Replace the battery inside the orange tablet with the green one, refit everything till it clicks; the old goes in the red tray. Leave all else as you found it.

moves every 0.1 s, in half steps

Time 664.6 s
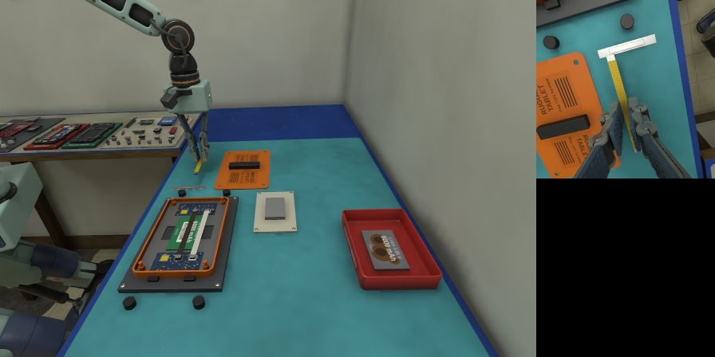C530 R452584425501600500400501502009e379470401

R497494401499500502500
R499498395
R497500396
R497500394
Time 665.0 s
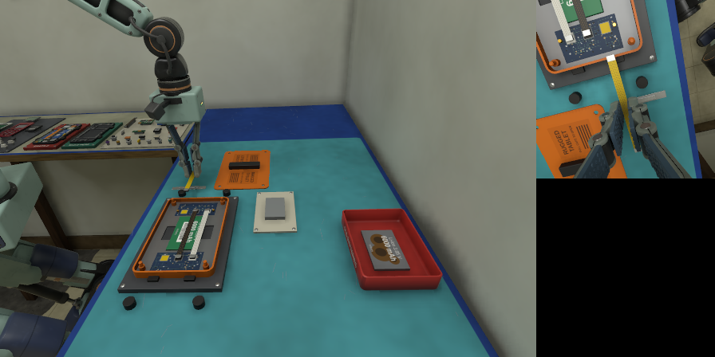C530 R452583406500600501400500502009e376468393

R499500395
R497500394
R497500394
R497500396
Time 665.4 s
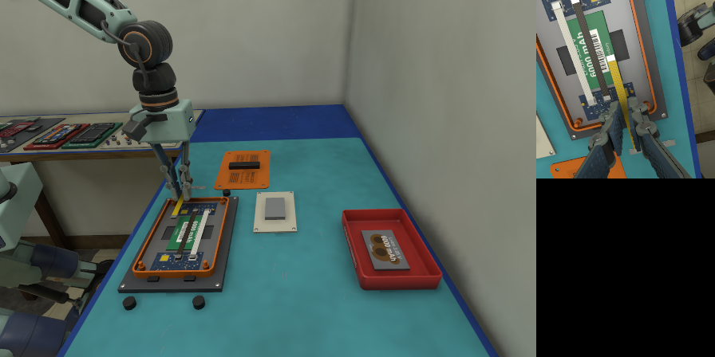C530 R451583383500600501400500502009e376467386

R499508408
R498522426
R500528454
R500526481
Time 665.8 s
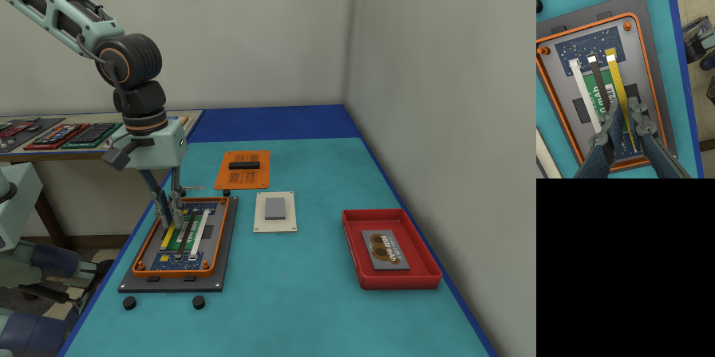C530 R451587364500600501400500502009e379469381

R499518497498500499500
R500512500
hold
R500502500
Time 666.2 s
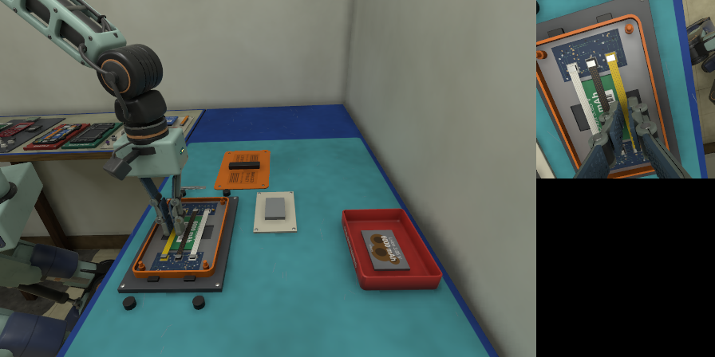C530 R450589363500600500400500502009e380470381

hold
hold
R500502500500500500510
R500502500500500500505
hold
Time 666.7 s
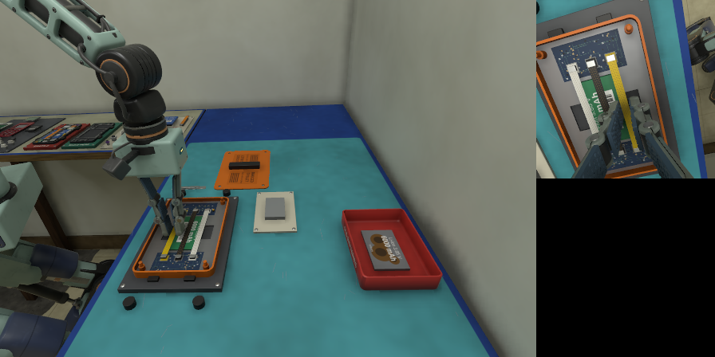C530 R450589363500600500400500502013e380469381

hold
R502498501
R502492501
R500488500
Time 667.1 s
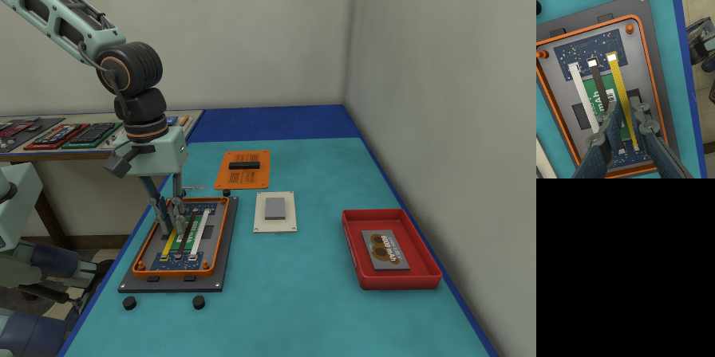C530 R451588363500600500400500502014e380469381

hold
hold
R500500500500500500486
hold
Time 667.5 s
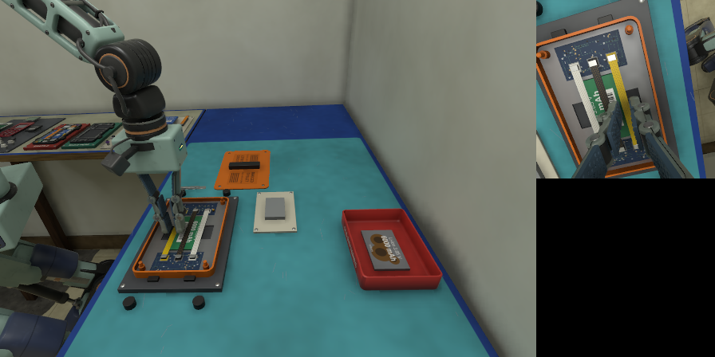C530 R450588363500600500400500502011e379469381

hold
hold
R500502500
R500510500
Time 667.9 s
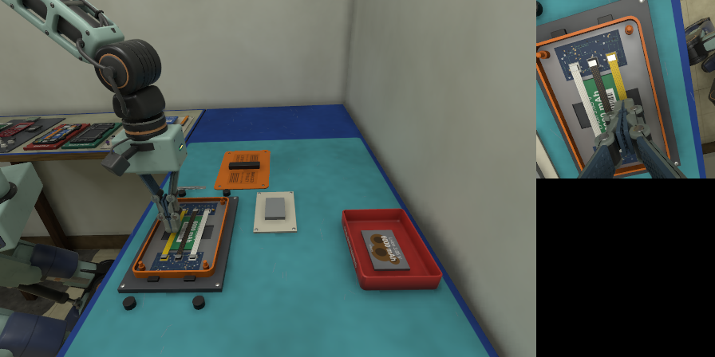C530 R450588363500600500400500502000e379469381

R500518500
R500520500
R500520500
hold
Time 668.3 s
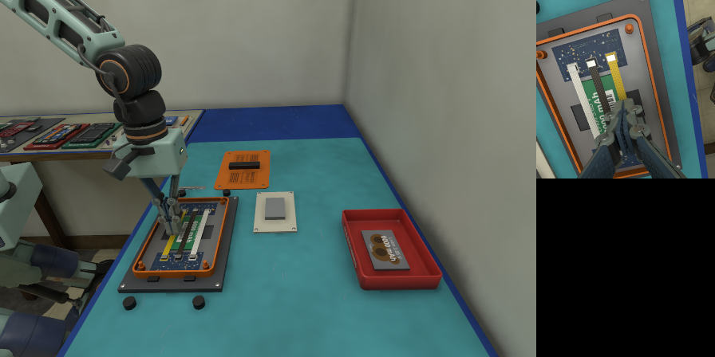C530 R450590363501600500400501502000e380469381

hold
R500498500
R501476504499500502540
R498462527500500500540
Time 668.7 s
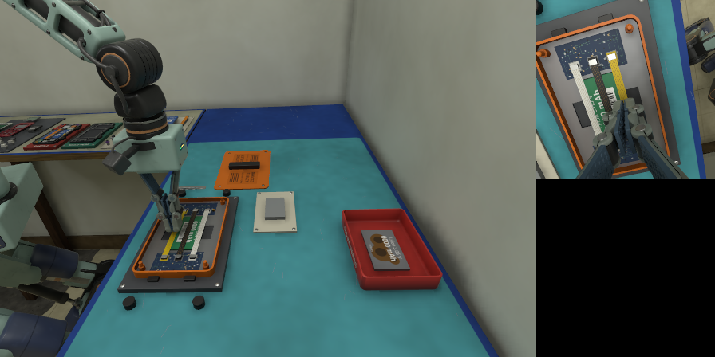C530 R451586364500600500400500502006e379469381

R494464553500500500540
R492480579500500500540
R492492598500500500533
R491500604
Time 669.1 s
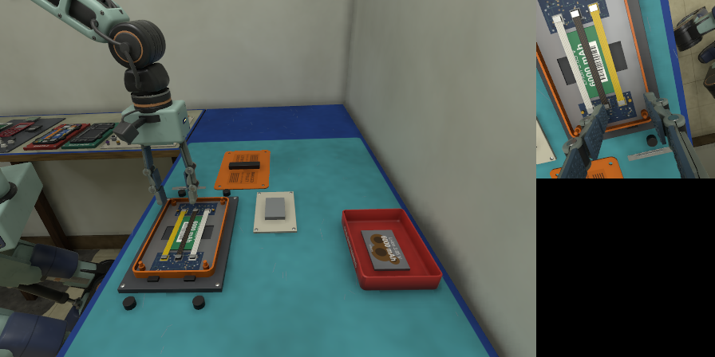C530 R449583379500600500400500502053e374466386

R489500608
R490500606
R491502602
R493510584
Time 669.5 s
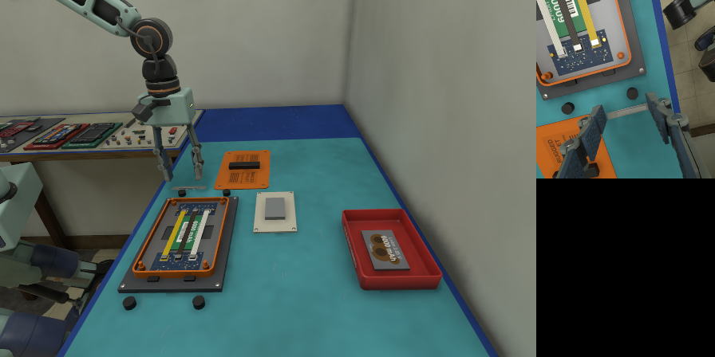C530 R447583405500600499400500502058e373466392

R494514559502500501500
R497510530
R499504510
hold
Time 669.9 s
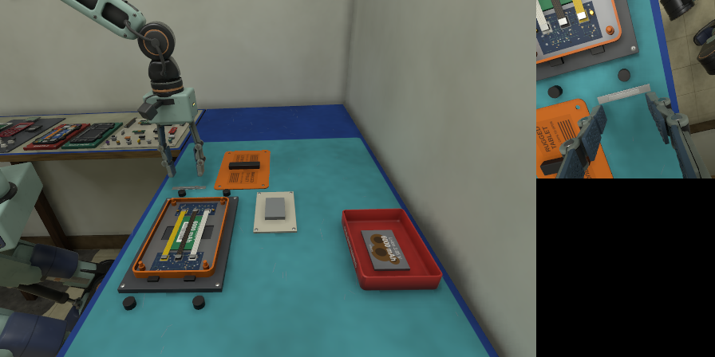C530 R446585411500600500400500502058e374467395

hold
R500520492
R502536486
R502538488
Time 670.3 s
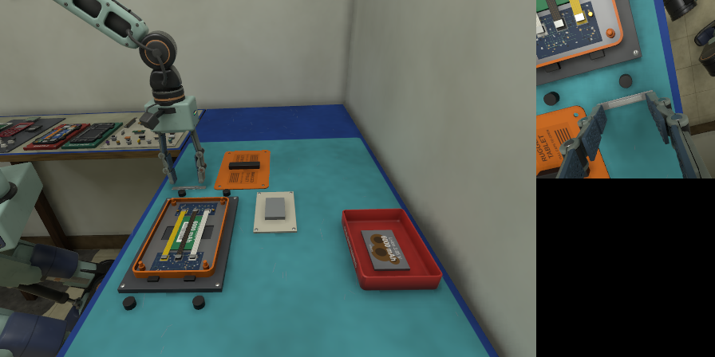C530 R446590409500600500400500502058e376468395

R499530496
R498522499
R502512501
hold
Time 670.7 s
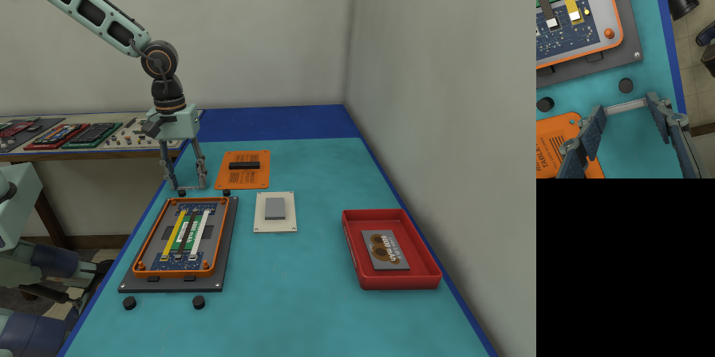C530 R446593409500600500400500502058e378469395

R500506500
R500506500500500500490
R500506500500500500490
R500506500501500498490
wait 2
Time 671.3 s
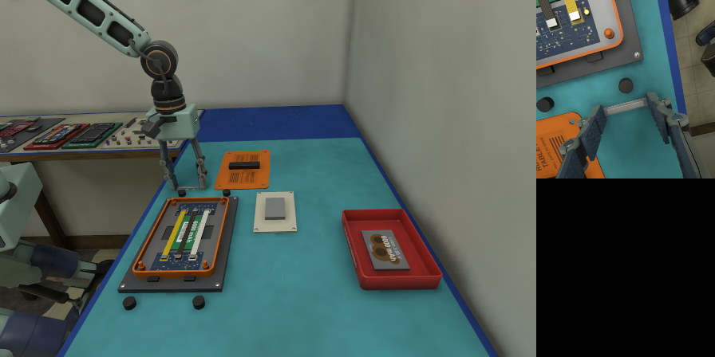C530 R446593409500600501400500502058e378469395

hold
hold
R500508500498500499494
hold
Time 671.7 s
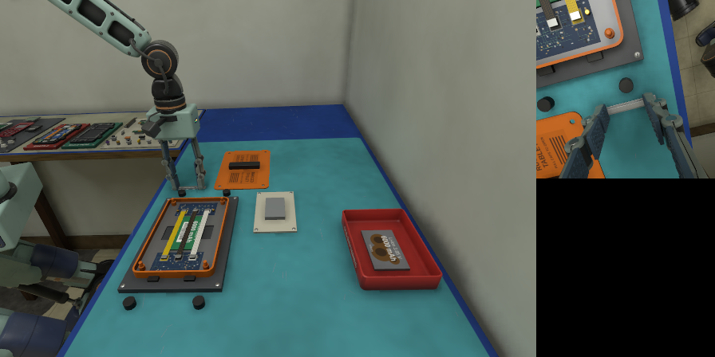C530 R446593409500600500400500502049e378469395

hold
R500498500
R500484500
R502462492
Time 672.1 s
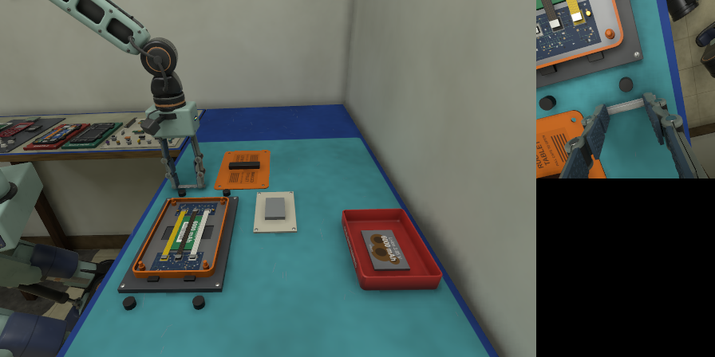C530 R446591409500600500400500502049e377469395

R506446481
R516454457
R527472427
R535490408e520508483
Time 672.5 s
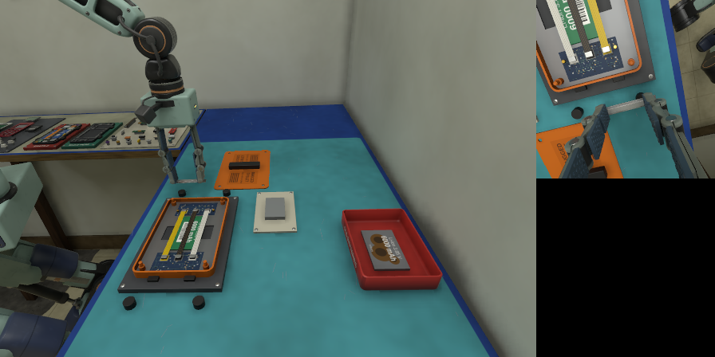C530 R451582397500600500400500502049e375467391

R537500402
R533510416
R524522436
R513524464
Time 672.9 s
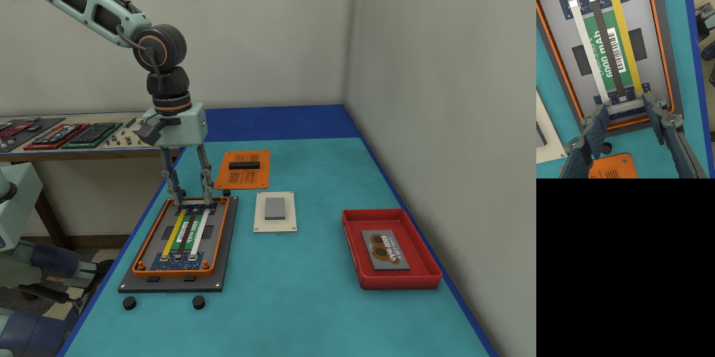C530 R457585380500600500400500502049e381470387

hold
hold
hold
hold
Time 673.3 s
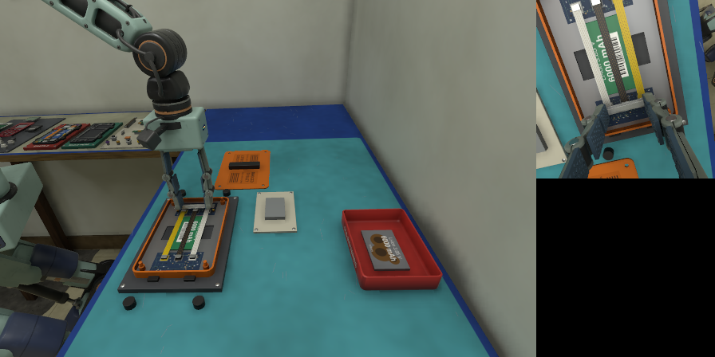C530 R457586380500600500400500502049e382470387

R500504500
R500510500500502500500
R500516500
R500520500
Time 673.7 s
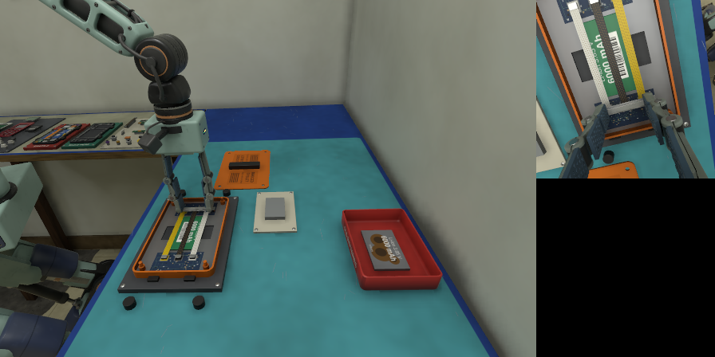C530 R457588380500600500400500503049e383471387

R500522500
R500530500
R500530500
R500526500
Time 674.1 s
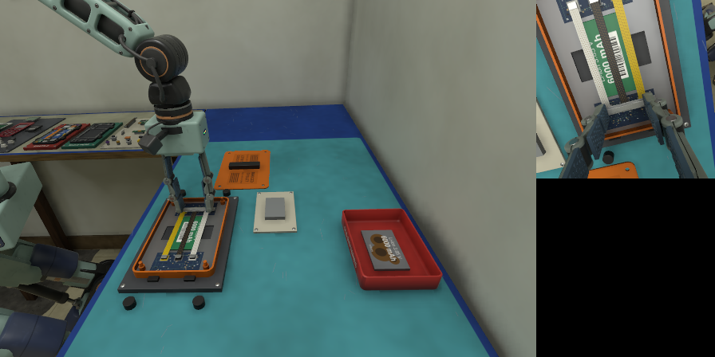C530 R457588380500600500400500503049e384471387

R500512500
R500498500
R500494500
hold
hold
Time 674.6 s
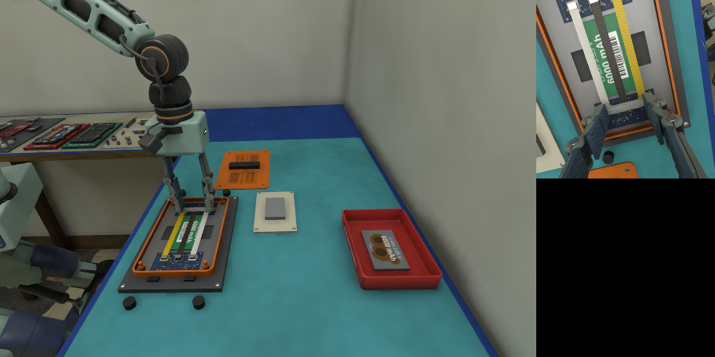C530 R457588380500600500400500503049e383471387

R500494500500500500510
R500494500500500500509
hold
R500502500
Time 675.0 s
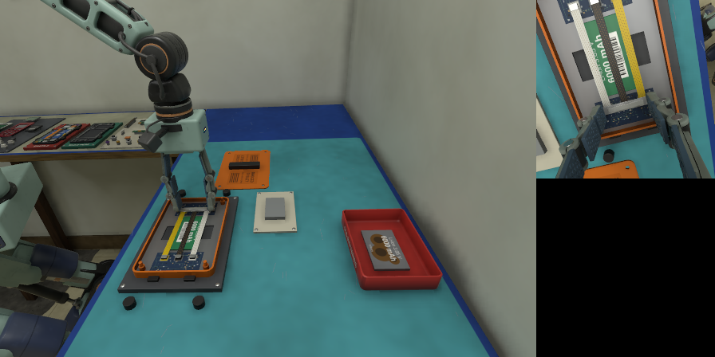C530 R457587380500600500400500503058e383471387

R500496500
R500482500
R505476516500500500540
R518480543
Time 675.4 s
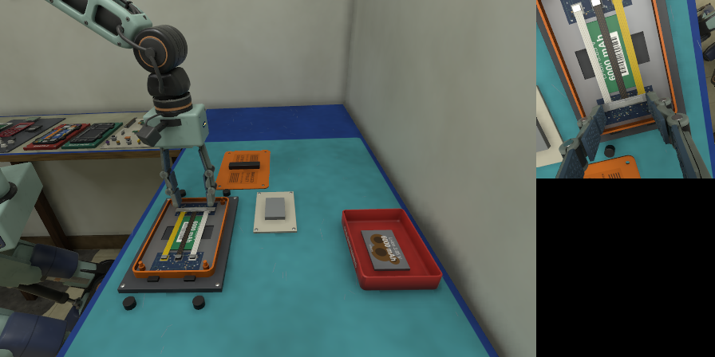C530 R457585380500600500400500503058e382470387

R530488570
R536496585
R540500594
R540502594
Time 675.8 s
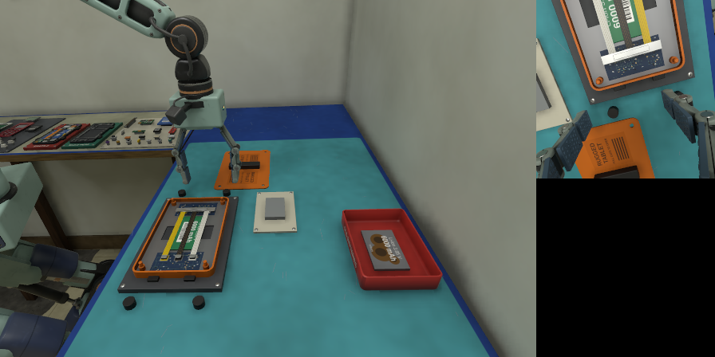C530 R465582398499600500400499503098e387474393

R540500594
R540500594
R540502594
R540504592
